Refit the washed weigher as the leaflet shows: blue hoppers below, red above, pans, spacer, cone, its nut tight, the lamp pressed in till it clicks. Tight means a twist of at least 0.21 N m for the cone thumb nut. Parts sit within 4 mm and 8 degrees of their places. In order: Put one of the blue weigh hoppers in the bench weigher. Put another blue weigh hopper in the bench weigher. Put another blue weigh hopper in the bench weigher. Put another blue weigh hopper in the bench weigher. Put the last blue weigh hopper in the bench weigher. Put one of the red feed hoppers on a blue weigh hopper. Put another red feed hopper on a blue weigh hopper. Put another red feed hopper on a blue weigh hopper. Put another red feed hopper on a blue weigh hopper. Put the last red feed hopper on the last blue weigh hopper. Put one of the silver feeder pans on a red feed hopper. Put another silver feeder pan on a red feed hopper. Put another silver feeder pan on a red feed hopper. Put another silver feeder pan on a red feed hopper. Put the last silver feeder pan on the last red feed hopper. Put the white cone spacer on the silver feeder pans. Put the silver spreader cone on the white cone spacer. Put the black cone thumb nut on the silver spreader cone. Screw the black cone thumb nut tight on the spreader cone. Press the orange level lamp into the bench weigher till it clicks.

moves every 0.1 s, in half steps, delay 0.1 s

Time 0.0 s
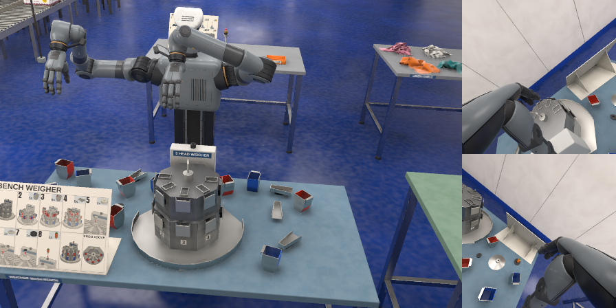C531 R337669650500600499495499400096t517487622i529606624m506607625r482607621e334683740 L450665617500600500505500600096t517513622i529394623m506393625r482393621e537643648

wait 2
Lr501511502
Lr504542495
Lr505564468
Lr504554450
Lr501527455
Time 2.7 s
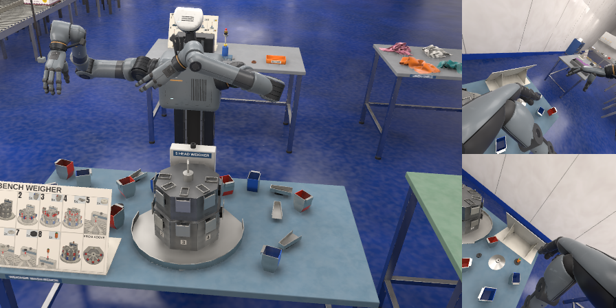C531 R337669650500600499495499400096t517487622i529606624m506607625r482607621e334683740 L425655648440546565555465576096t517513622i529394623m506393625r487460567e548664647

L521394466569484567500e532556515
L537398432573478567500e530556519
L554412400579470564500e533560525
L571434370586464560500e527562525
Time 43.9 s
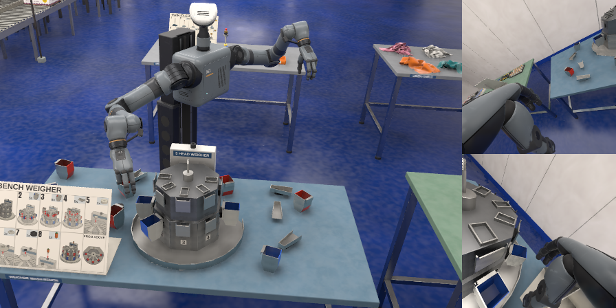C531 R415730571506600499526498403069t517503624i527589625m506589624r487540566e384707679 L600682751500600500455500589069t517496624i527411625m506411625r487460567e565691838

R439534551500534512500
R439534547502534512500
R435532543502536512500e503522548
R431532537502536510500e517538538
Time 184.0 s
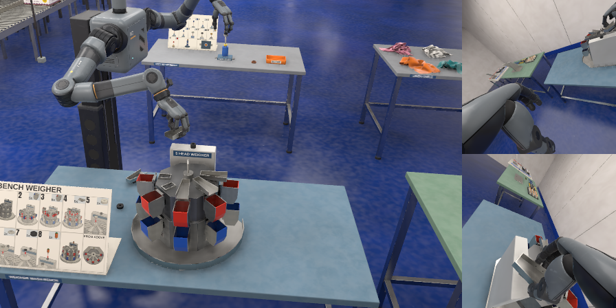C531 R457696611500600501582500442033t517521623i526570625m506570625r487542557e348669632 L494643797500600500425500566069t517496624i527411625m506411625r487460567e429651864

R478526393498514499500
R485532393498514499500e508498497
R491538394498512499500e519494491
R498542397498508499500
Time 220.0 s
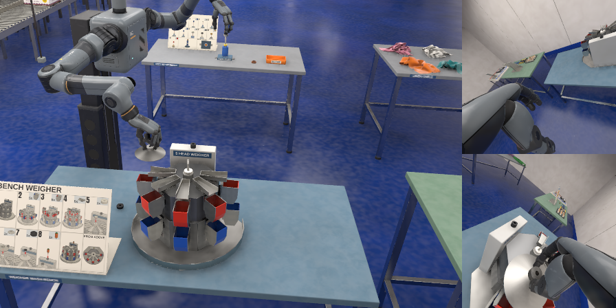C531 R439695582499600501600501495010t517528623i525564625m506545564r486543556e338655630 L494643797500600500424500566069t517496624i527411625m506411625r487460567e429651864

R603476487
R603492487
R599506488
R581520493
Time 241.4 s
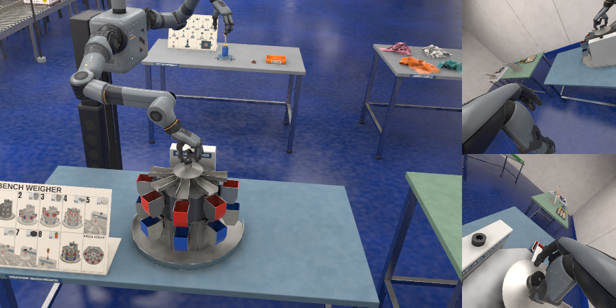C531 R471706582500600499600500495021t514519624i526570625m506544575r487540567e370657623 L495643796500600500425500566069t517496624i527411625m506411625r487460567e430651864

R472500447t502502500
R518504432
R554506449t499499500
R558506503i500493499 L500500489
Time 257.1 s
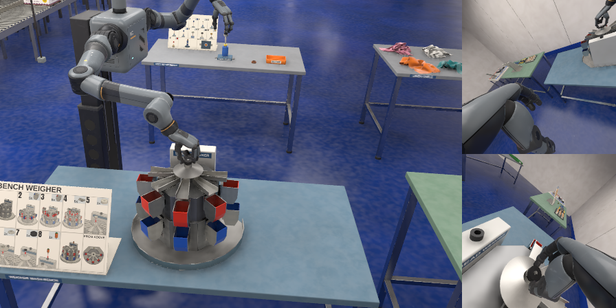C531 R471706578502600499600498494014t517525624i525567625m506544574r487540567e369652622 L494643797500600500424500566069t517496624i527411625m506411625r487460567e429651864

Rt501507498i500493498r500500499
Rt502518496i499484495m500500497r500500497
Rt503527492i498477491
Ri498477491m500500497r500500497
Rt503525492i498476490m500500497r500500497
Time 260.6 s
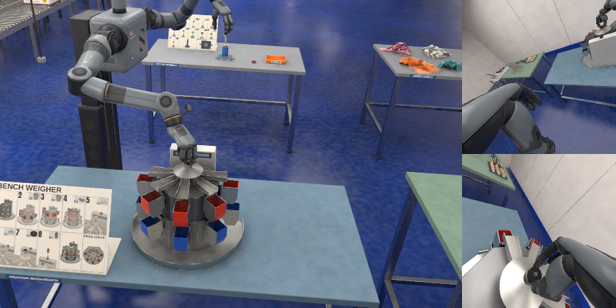C531 R470707578502600500561499421010t513527623i525563624m506545564r486543557e366654623 L494643797500600500425500566069t517496624i527411625m506411625r487460567e429651864

Rt509518495i499485494
R500498500t502504499i499496499
R500494500t500499500i500501500
R500488500t500499500i500501500
R500478500t501498500i500502500
R496466500t501498500i500502500
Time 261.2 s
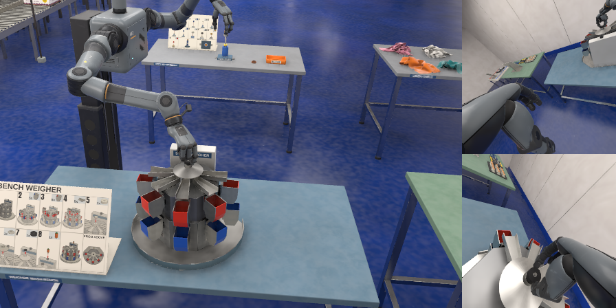C531 R470706578502600500561499420013t512525623i525564624m506545564r486543557e366654622 L495643797500600500425500566069t517496624i527411625m506411625r487460567e429651864

R476450494500498500500t502493500i501507500m500499503r500499502
R455442489500494500500t503493500i501508500m500500506r500499505
R435450490502490501500t503495500m500500506r500499505
R422470489502488501500i500504500m500500506r500499505
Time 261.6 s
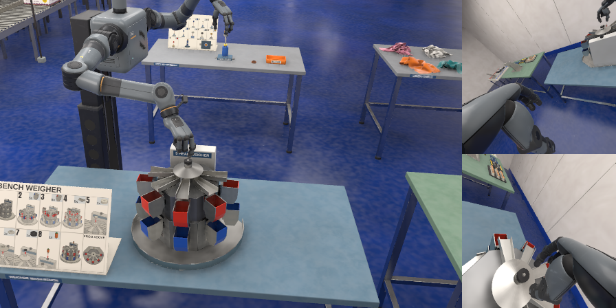C531 R466696576502600499562498422021t514520623i526570624m506544566r487542559e361647622 L495643797500600500424500566069t517496624i527411625m506411625r487460567e429651864

R409490485501484503500m500500505r500499505
R398508485501482503500t501500500m500499504r500499504
R396522484501482503500m500500503r500499503
R393532485501482503500
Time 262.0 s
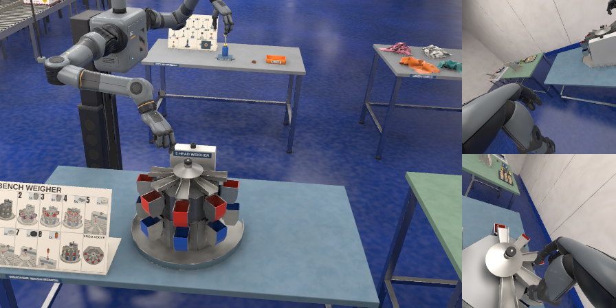C531 R450692574501600500569499428025t516518623i526574624m506544573r487541564e344646626 L494643797500600500424500566069t517496624i527411625m506411625r487460567e429651864

R396544488501482503500
R405552494500482500500
R409558498500484500500
R412564502501486503500
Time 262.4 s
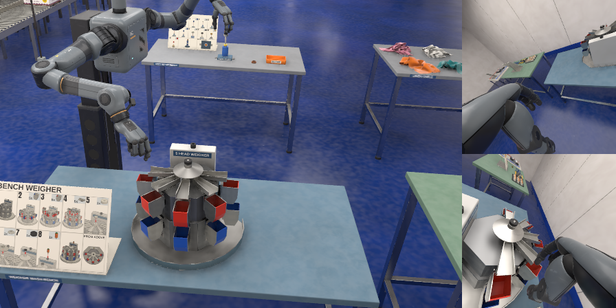C531 R425701572501600500580499440025t517518623i526574624m506544575r487540566e329654635 L494643797500600500425500566069t517496624i527411625m506411625r487460567e429651864

R417568506501492503500e458510538
R419572507e463528545
R423576508e470546550
R425580512e475540548
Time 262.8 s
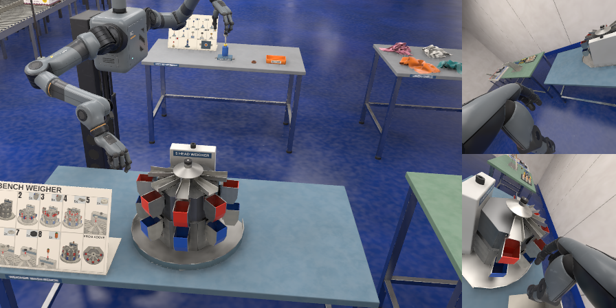C531 R407716572500600500583500445025t517518623i526574624m506544575r487540566e320658645 L494643797500600500424500566069t517496624i527411625m506411625r487460567e429651864

R429580513
R429580513500498500500
R425580514
R423574513
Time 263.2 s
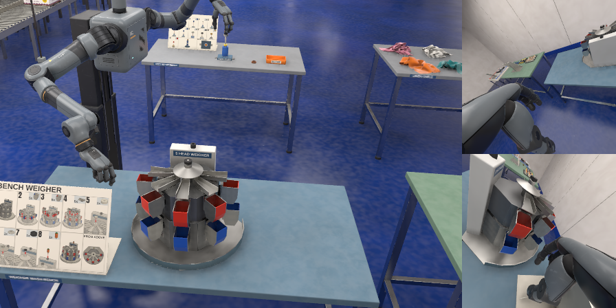C531 R391733575500600500584500445025t517518623i526574624m506544575r487540566e315665654 L494643797500600500424500566069t517496624i527411625m506411625r487460567e429651864

R417570512
R415566511
R411560510
R405554508
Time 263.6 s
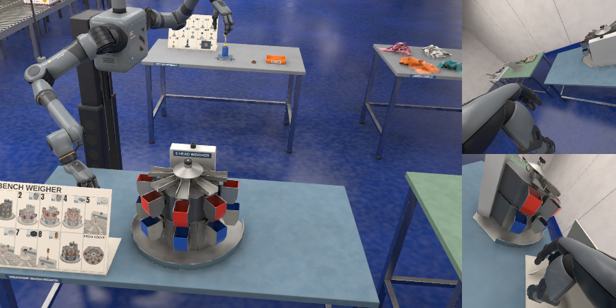C531 R373749577500600500584500445025t517518623i526574624m506544575r487540566e311667661 L494643797500600500424500566069t517496624i527411625m506411625r487460567e429651864

R402546506
R399542507
R400536505
R404528505
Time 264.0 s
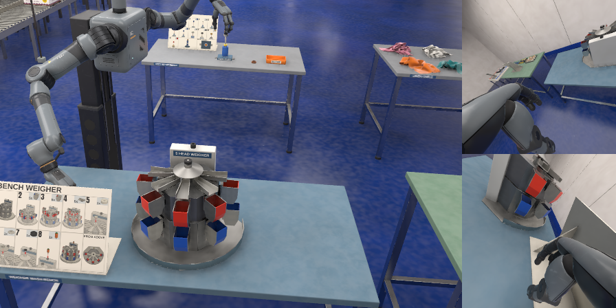C531 R352760579500600500584500445025t517518623i526574624m506544575r487540566e310670666 L494643797500600500424500566069t517496624i527411625m506411625r487460567e429651864

R416520503
R434514502
R463506500
hold
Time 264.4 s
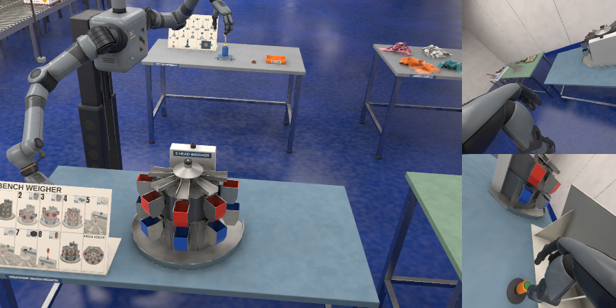C531 R336764580500600500584499445025t517518623i526574624m506544575r487540566e311673668 L494643797500600500425500566069t517496624i527411625m506411625r487460567e429651864

hold
hold
R500520500i500501500
R501544498502500501500t501507500i500495500m500500499
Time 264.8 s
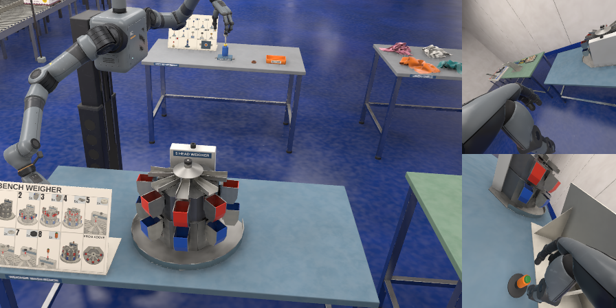C531 R333765580500600500584500445025t517518623i526574624m506544575r487540566e311673668 L495643797500600500424500566069t517496624i527411625m506411625r487460567e429651864

R501558498t500502500i500499500m500499500
R501556498t501505500i500496500m500499500
R500542500t501514497i499487497m500500498r500500498
R500522500t500503500i500498500m500501500r500500501
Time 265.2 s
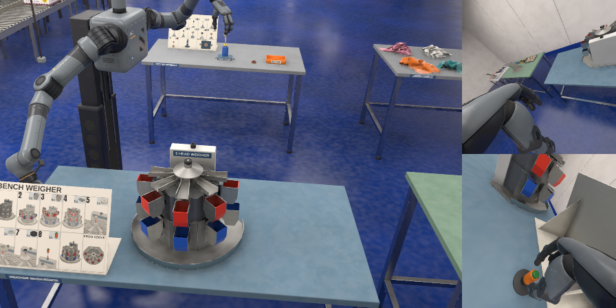C531 R333774580500600501584500445020t517521623i526572624m506544574r487540566e318679664 L494643797500600500424500566069t517496624i527411625m506411625r487460567e429651864

Rt499496501i500503501r500500501
Ri501509502
Ri501504501m500500501
Rt500498500
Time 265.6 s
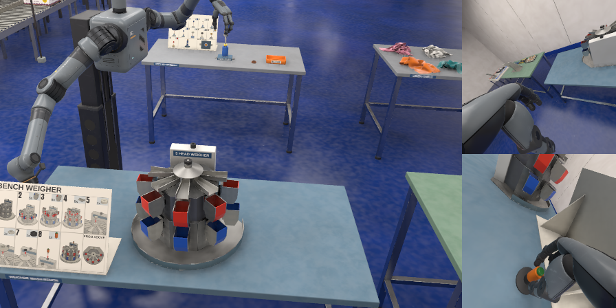C531 R333778580500600500584500445019t517522624i526571625m506544574r487540567e320681663 L494643797500600500424500566069t517496624i527411625m506411625r487460567e429651864

Rt501505500i500497500
Rt500508500i499495500
Rt500506500i499495500
Rt500505500i500495500
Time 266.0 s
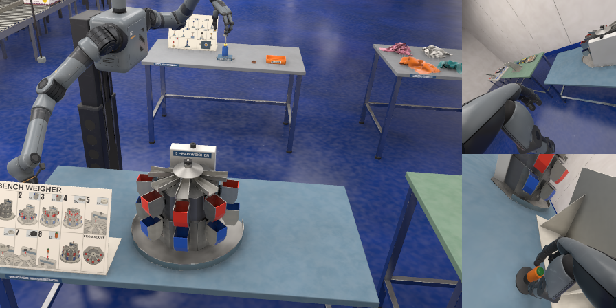C531 R333778579500600500584501445016t517524624i526570625m506544575r487540567e320681663 L494643797500600500424500566069t517496624i527411625m506411625r487460567e429651864

Rt500505500i499494500
Ri499494500
Rt500505500i499494500
Rt501507498i500492498m500500499r500500499
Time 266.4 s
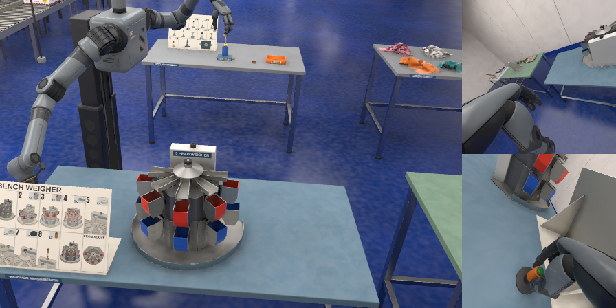C531 R333778580500600500584501445008t517530624i525564625m506544575r487540567e320681663 L494643797500600500424500566069t517496624i527411625m506411625r487460567e429651864

Rt502521492i498480491m500500497r500500497
Rt505534485i498469483
R501498498t506536483i497467481m500500497r500500497
R501478498t508536483i497467482m500500497r500500497
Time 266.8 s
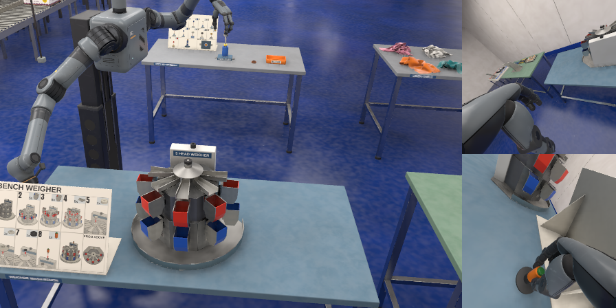C531 R333778580500600500584501445005t514532623i525562625m506544573r487540565e320681663 L494643797500600500424500566069t517496624i527411625m506411625r487460567e429651864

R504456500m500500497r500500497
R538454503t513531486i498470484m500500497r500500497e464470517
R576462506t514524491i498476489m500500497r500500497
R597464507t514516495i499483493m500500497
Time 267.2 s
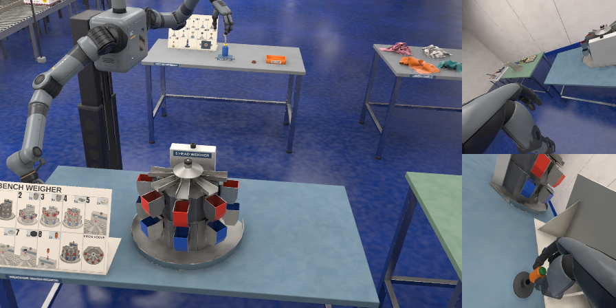C531 R334772579499600500583501445002t509534622i525561624m506544570r487540562e315677666 L494643797500600500425500566069t517496624i527411625m506411625r487460567e429651864

R600462505t513516496i499484494m500500497r500501497
R600460506t510520493i498480492m500500497
R598456509t507520494i499481493m500500497r500501498
R597452511t504520493m500501498r500501499
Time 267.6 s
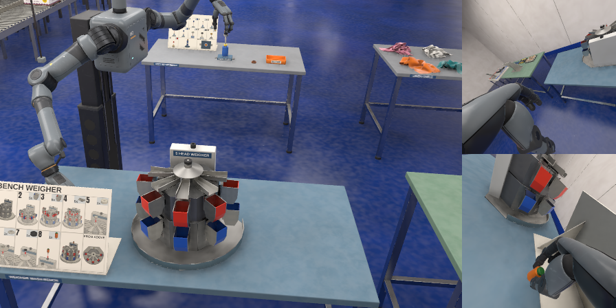C531 R357763581499600501584501445006t517531624i525562625m506544565r487541558e311672666 L495643797500600500424500566069t517496624i527411625m506411625r487460567e429651864

R594448514t504518494i499482493r500501499
R591442515t504521493i498479492r500501499
R586438517t504517495i499482494
R581434519t504521493i498479492
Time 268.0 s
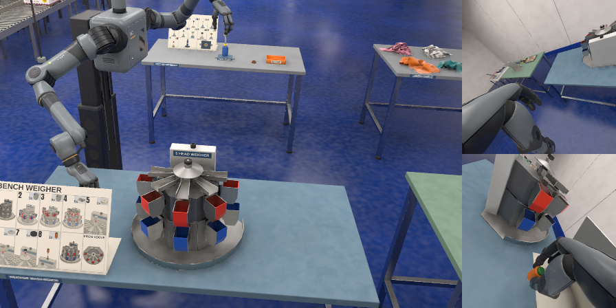C531 R375753583499600501584501445006t517532623i525563625m506545563r487542557e311669664 L494643797500600500424500566069t517496624i527411625m506411625r487460567e429651864

R578430522t505525491i498476490
R578428522t505528489i498473487
R578428522t506531486i498470484
R578430522t506534484i497467482
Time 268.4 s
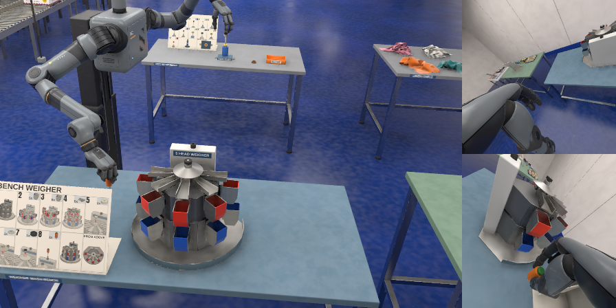C531 R395737588500600500584501445006t517532623i525562625m506545563r486543556e312669662 L494643797500600500424500566069t517496624i527411625m506411625r487460567e429651864

R578430522t507536483i497466481
R578428520
R576428520
R578428520t510532485i498468483
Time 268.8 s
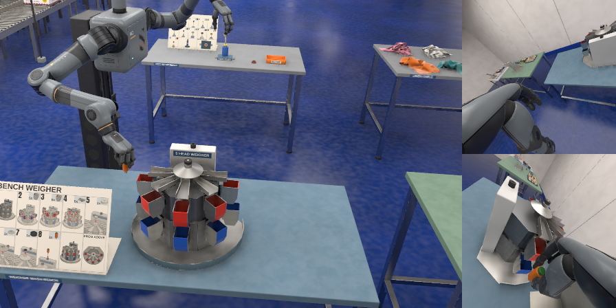C531 R409724592500600501584501445004t514533623i525562625m506545563r486543556e316670656 L494643797500600500424500566069t517496624i527411625m506411625r487460567e429651864

R578432522t510529488i498471486
R583434524t510525490i498474488m500500499
R585438525t509518494i499481492r500501499
R589446527t508516495i499483494r500501500
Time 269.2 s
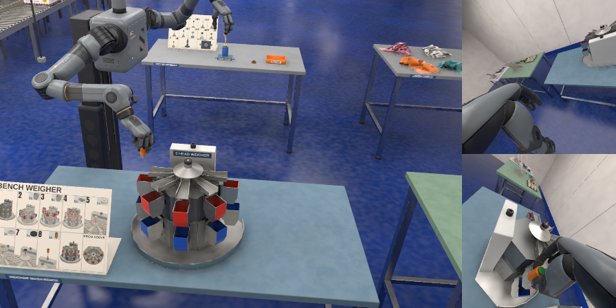C531 R429706598500600501584501445005t515532623i525562625m506545563r486543556e325669646 L494643797500600500424500566069t517496624i527411625m506411625r487460567e429651864

R592454528e567480444
R597464533t504518494
R597474533t503519493i498481492m500500501
R599482533t503523492i498477490r500499500
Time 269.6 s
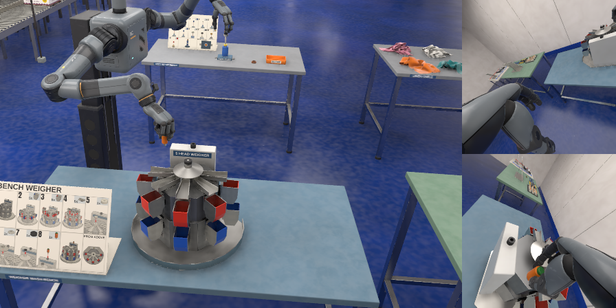C531 R448697604499600501584501445006t519531624i525563625m506545563r486544556e340665634 L494643797500600500424500566069t517496624i527411625m506411625r487460567e429651864

R593492533t504526490i498474488
R580502532499500497500t505530488i498471486
R561506526t505533485i497468483
R533504514t506536483i497465481
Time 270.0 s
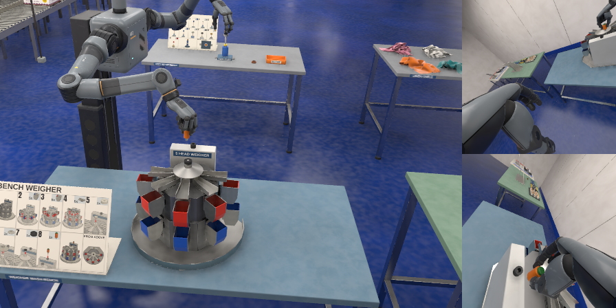C531 R468694611499600501584501445006t518532623i525562625m506545563r486543556e358662626 L495643797500600500424500566069t517496624i527411625m506411625r487460567e429651864

hold
Rt508532486i498468483
Rt508525490i498474488m500500499r500501500
R500502500t508518494i498481492m500500498r500501499
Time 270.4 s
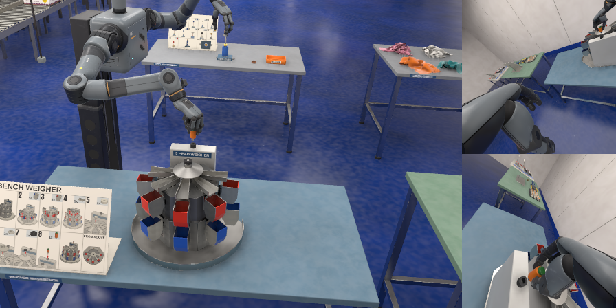C531 R472695613500600500584500445004t514533623i525562625m506545563r486543556e362663626 L494643797500600500424500566069t517496624i527411625m506411625r487460567e429651864

R501504503499500497500t508516495i499483493m500500499
R499508506497500497500
R497510507498500495500t505517495m500500501r500500501
R496510505498500495500
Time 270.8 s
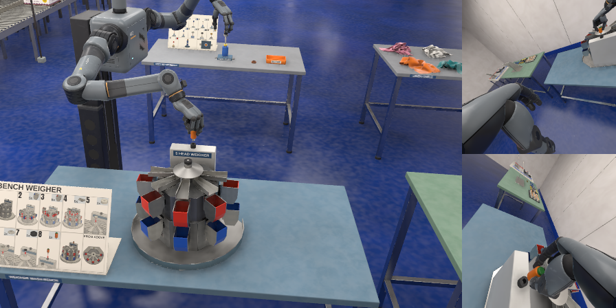C531 R472696613502600500584498445006t518531624i525562625m506545562r486544555e361664626 L495643797500600500424500566069t517496624i527411625m506411625r487460567e429651864

R498510506498500495500
R498510504
R499512502
R500512500
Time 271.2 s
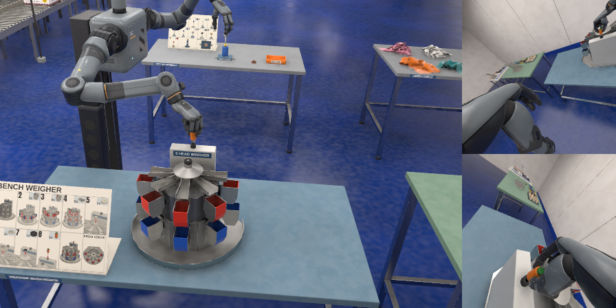C531 R472698614505600498584495445006t518531624i525562625m506545563r486544556e359666627 L494643797500600500424500566069t517496624i527411625m506411625r487460567e429651864

R500512500t502518494r500499500
R500512500
R499514502t503520493i499482493
R501500498500500500500t504523492i498478491
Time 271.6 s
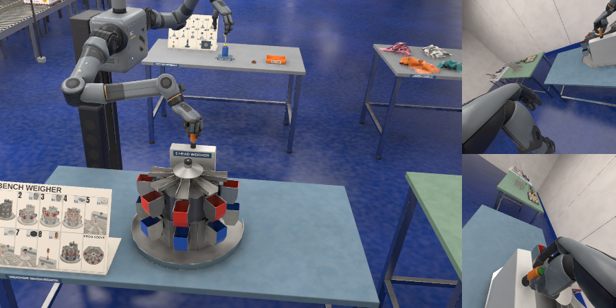C531 R472700614505600498584494445006t517531624i525562624m506545563r486543556e359666628 L494643797500600500424500566069t517496624i527411625m506411625r487460567e429651864

R501500498t504526490i498475489
hold
Rt505526490
hold
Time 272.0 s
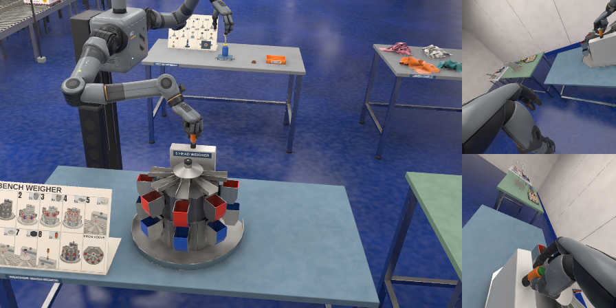C531 R472700614505600498584494445005t516532623i525562625m506545563r486543556e359667628 L495643797500600500425500566069t517496624i527411625m506411625r487460567e429651864

hold
R500498500t507525491
R500494500t506517494i498482493r500501499
R500490500t506517495i498483494
